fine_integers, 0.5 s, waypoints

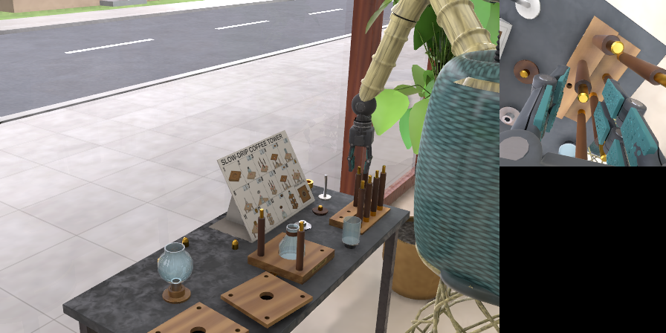R 544 -532 186, -1 0 -100, -98 -18 1, 42. Base. Camera -118 1305 919, 49 -79 -36, -85 -53 1
54354,-53247,18646,24105,-20029,-90,4214,0,0,0

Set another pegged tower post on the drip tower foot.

54348,-53295,13794,24116,-20037,-79,4216,4,0,1
